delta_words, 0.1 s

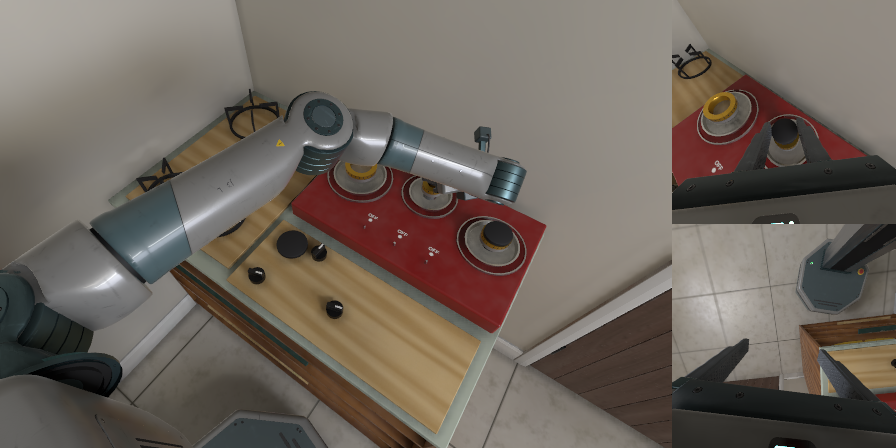R 267 531 -160, 0 100 0, -64 0 77, 128. L 249 673 601, -16 70 69, 97 0 22, 47. Base. Camera 827, 0 83 56, 100 0 0

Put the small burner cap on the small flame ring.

R right 0 L down 4 close 13 B500500500
